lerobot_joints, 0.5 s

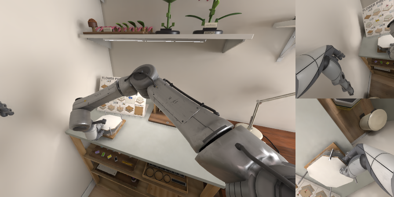R joints 101 21 -104 74 -101 63 112, 697 6 60, 81 -40 -42, -31 32 -90, 6, tips 17 39 134, 26 60 135, 7 62 135, -11 47 60. L joints 96 85 -74 104 -93 72 -137, 602 300 305, 0 0 -100, -100 0 0, 104, tips 9 10 133, 25 -112 135, 6 -113 135, -11 -113 131. Torso joints 685. Base. Head -27 30. Camera 137 -38 558, 77 -39 -51, -45 -89 0
{"right_j1.pos": 101.3, "right_j2.pos": 21.2, "right_j3.pos": -104.3, "right_j4.pos": 74.2, "right_j5.pos": -100.6, "right_j6.pos": 63.1, "right_j7.pos": 111.8, "right_grip.pos": 6, "right_thumb_x.pos": 16.6, "right_thumb_y.pos": 39.0, "right_thumb_z.pos": 134.3, "right_index_x.pos": 25.9, "right_index_y.pos": 60.1, "right_index_z.pos": 135.1, "right_middle_x.pos": 6.8, "right_middle_y.pos": 61.7, "right_middle_z.pos": 135.2, "right_ring_x.pos": -10.7, "right_ring_y.pos": 46.7, "right_ring_z.pos": 60.4, "left_j1.pos": 95.9, "left_j2.pos": 85.1, "left_j3.pos": -73.6, "left_j4.pos": 103.9, "left_j5.pos": -93.3, "left_j6.pos": 71.8, "left_j7.pos": -136.8, "left_grip.pos": 100, "left_thumb_x.pos": 8.8, "left_thumb_y.pos": 9.9, "left_thumb_z.pos": 133.1, "left_index_x.pos": 24.9, "left_index_y.pos": -112.5, "left_index_z.pos": 134.8, "left_middle_x.pos": 6.5, "left_middle_y.pos": -112.6, "left_middle_z.pos": 135.3, "left_ring_x.pos": -11.4, "left_ring_y.pos": -113.3, "left_ring_z.pos": 131.3, "t1.pos": 684.6, "forward.pos": 0.0, "left.pos": 0.0, "turn_left.pos": 0.0, "pan.pos": -26.7, "tilt.pos": 30.2}

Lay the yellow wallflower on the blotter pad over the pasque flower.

{"right_j1.pos": 101.2, "right_j2.pos": 21.9, "right_j3.pos": -101.5, "right_j4.pos": 75.2, "right_j5.pos": -96.8, "right_j6.pos": 63.3, "right_j7.pos": 110.4, "right_grip.pos": 16, "right_thumb_x.pos": 15.5, "right_thumb_y.pos": 34.3, "right_thumb_z.pos": 134.0, "right_index_x.pos": 25.8, "right_index_y.pos": 66.1, "right_index_z.pos": 135.1, "right_middle_x.pos": 6.8, "right_middle_y.pos": 66.5, "right_middle_z.pos": 135.1, "right_ring_x.pos": -10.6, "right_ring_y.pos": 43.9, "right_ring_z.pos": 70.2, "left_j1.pos": 95.9, "left_j2.pos": 85.2, "left_j3.pos": -73.6, "left_j4.pos": 103.9, "left_j5.pos": -93.3, "left_j6.pos": 71.8, "left_j7.pos": -136.9, "left_grip.pos": 100, "left_thumb_x.pos": 8.8, "left_thumb_y.pos": 9.9, "left_thumb_z.pos": 133.1, "left_index_x.pos": 24.9, "left_index_y.pos": -112.5, "left_index_z.pos": 134.8, "left_middle_x.pos": 6.5, "left_middle_y.pos": -112.6, "left_middle_z.pos": 135.3, "left_ring_x.pos": -11.4, "left_ring_y.pos": -113.3, "left_ring_z.pos": 131.3, "t1.pos": 684.7, "forward.pos": 0.0, "left.pos": 0.0, "turn_left.pos": 0.0, "pan.pos": -26.7, "tilt.pos": 30.2}
